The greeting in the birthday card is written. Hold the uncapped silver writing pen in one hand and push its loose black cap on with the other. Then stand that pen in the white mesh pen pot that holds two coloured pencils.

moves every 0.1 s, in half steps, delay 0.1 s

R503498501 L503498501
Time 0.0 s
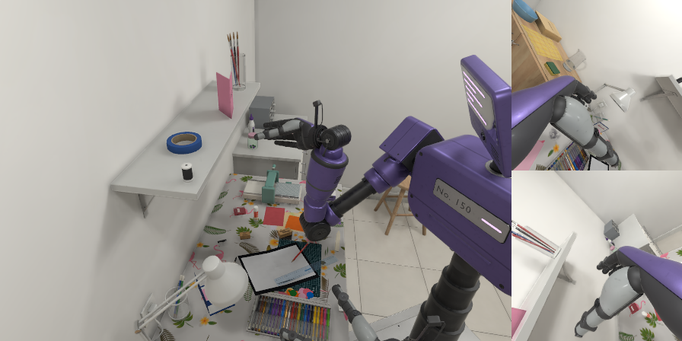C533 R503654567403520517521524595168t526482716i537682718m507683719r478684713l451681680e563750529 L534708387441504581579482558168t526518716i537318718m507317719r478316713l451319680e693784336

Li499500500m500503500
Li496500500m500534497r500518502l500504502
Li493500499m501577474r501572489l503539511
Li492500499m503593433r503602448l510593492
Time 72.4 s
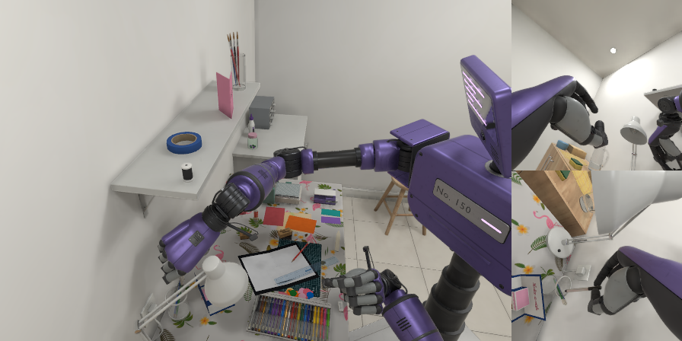C533 R423723442449580533448503414000t528563695i532598698m511578613r482574600l462572591e532683554 L550715418403488481479575562013t530446695i530389698m511424630r482430615l463432604e663776347

hold
hold
hold
R501512497
R501530496498500501500
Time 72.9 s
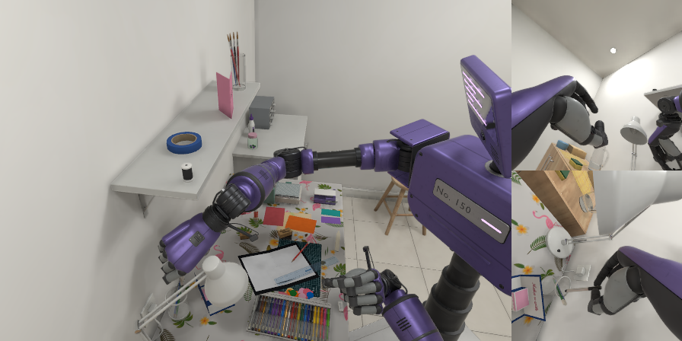C533 R423723442449580533448502414000t528563695i532598698m511578613r482574600l462572591e532683554 L550715418403488481479575562013t530446695i530389698m511424630r482430615l463432604e663776347

R503550497
R502562499
R504574499
R502578499e507540483
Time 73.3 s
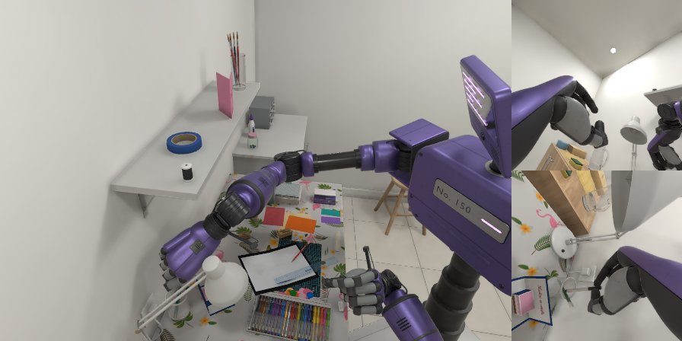C533 R423734441449580532448502415000t528563695i532598698m511578613r482574600l462572591e533689554 L550715418403488481479575562013t530446695i530389698m511424630r482430615l463432604e663776347

R504572501
R503558503
R504546501
R503536501
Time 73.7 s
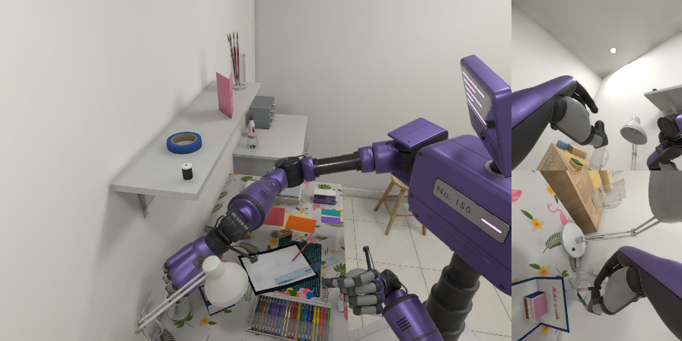C533 R423749441449580533448502415000t528563695i532598698m511578613r482574600l462572591e535696554 L550715418403488481479575562013t530446695i530389698m511424630r482430615l463432604e663776347

R503526501
R504518501
R502508499t502503499i500497499
hold
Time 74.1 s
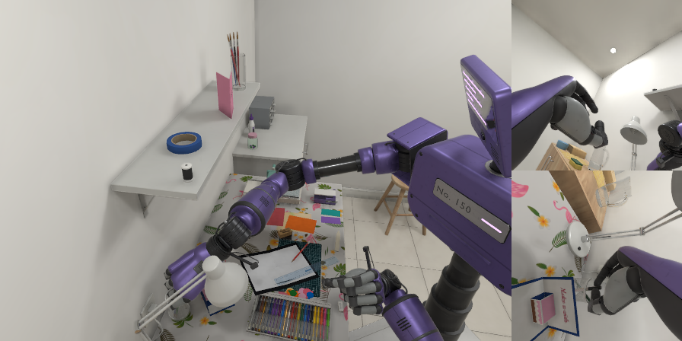C533 R423756441449580532448501414000t528563695i532598698m511578613r482574600l462572591e536699555 L550715418403488481479575562013t530446695i530389698m511424630r482430615l463432604e663776347

hold
R503500503
Ri501498499
R503500501500502500500t500501500i500499500l500501500
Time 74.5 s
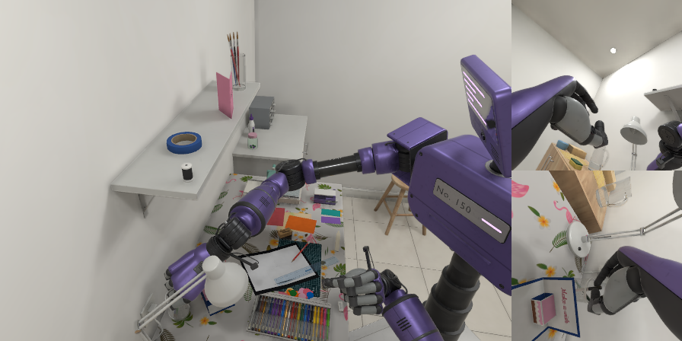C533 R423756441449580532448501414000t528563695i531598698m511578613r482574600l462572591e536699554 L550715418403488481479575562013t530446695i530389698m511424630r482430615l463432604e663776347

R503500501500506500500t500499500i500501500l500500501
R503500501501506502500t500498500i499502500l500499500
R502500499501506502500t500496500i499503500l501499500
Rt500495500i499504500l501500500
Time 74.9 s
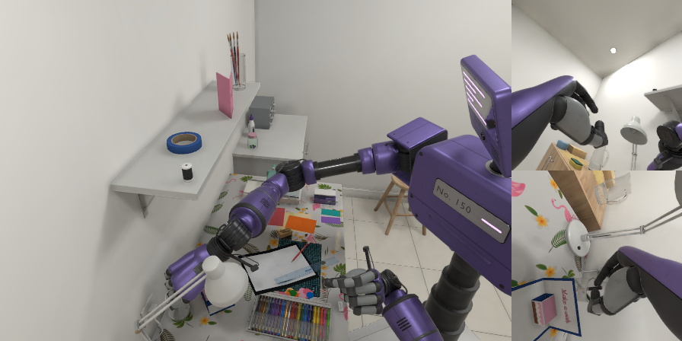C533 R423757442450580534445501416001t528561695i531600698m511578613r482574600l461572591e536700554 L550715418403488481479575562013t530446695i530389698m511424630r482430615l463432604e663776347

R502494499i499507500m500500504r500500505l502498504
R503478501t501498500m500495508r500500507l502496506
R504460501m500496509r500497509l501498509
R505438503m500498507r500499506l500499506e491474480
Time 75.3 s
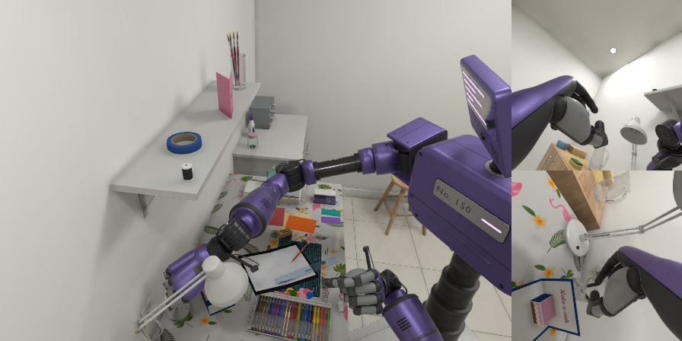C533 R423754442450579534444501417008t529557695i530607698m511575619r482574606l463568596e535700553 L550715418403488481479575562013t530446695i530389698m511424630r482430615l463432604e663776347

R509426510m500500504l500501505e490466488
R528434535m500500504r500500504l501500503e495474518
R545458561499502498500m500500504l501500503
R547474569t500500501
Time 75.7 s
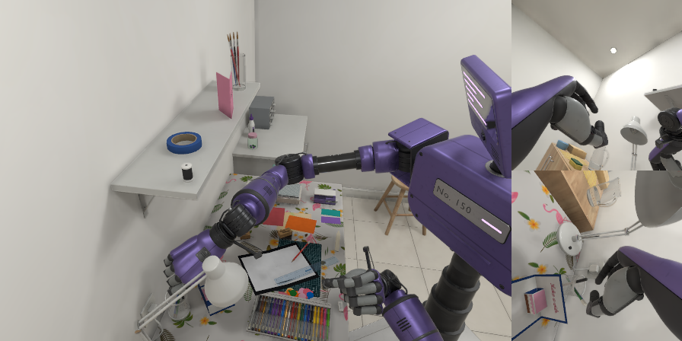C533 R427741446449579534445500417007t529557695i530608698m512574625r483573612l462568603e535693558 L550715418403488481478575562013t530446695i530389698m511424630r482430615l463432604e663776347

R540482561m499501503r500499502
R532484547m499502502r500498502
R526488536m499502502
R515494520m500502502
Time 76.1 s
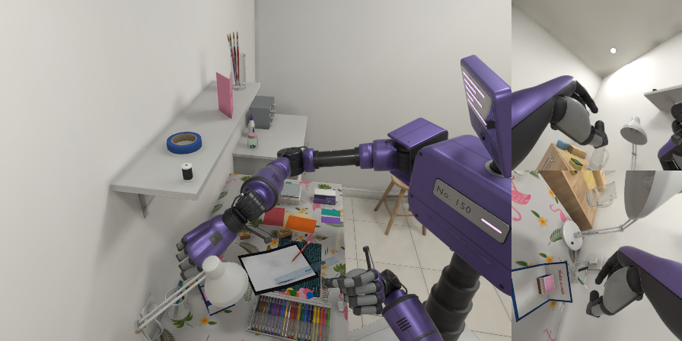C533 R435737458448579533445498417008t529557696i530608698m511575628r483571615l463568604e538693574 L550715418403488481479575562013t530446695i530389698m511424630r482430615l463432604e663776347

hold
hold
hold
hold
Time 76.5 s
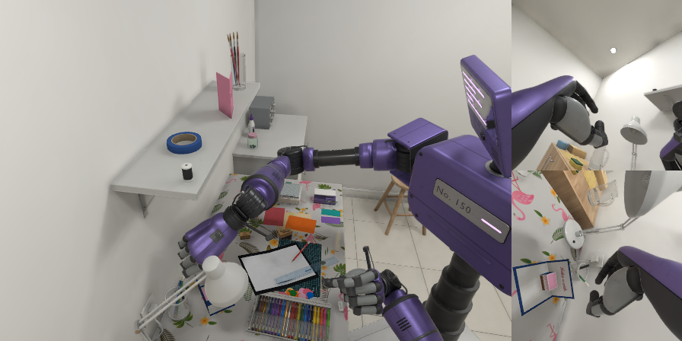C533 R436737460450580534444500417009t529557696i530608698m511576630r483570616l463568604e538693575 L550715418403488481479575562013t530446695i530389698m511424630r482430615l463432604e663776347

hold
hold
hold
hold
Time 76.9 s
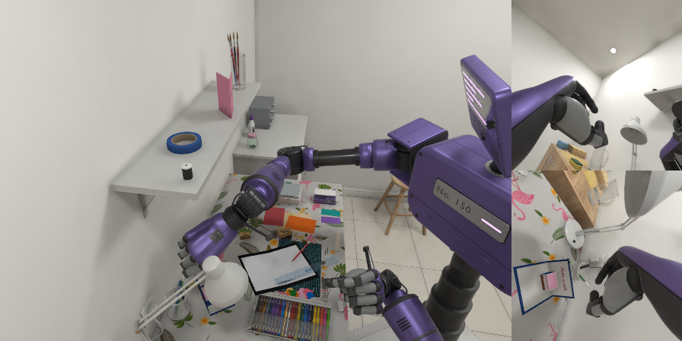C533 R436737460450580534444501417009t529557696i530608698m511576630r483570616l463568604e538692574 L550715418403488481479575562013t530446695i530389698m511424630r482430615l463432604e663776347

hold
Rm499500501
Ri501499500
hold
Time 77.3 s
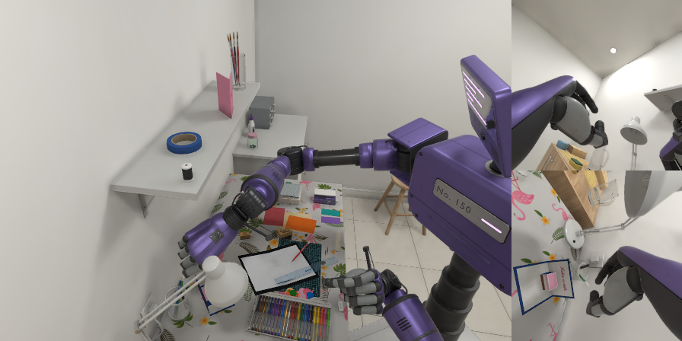C533 R436737460450580534444501417009t529557696i530608698m511576630r483570616l463568604e538692574 L550715418403488481479575562013t530446695i530389698m511424630r482430615l463432604e663776347

done
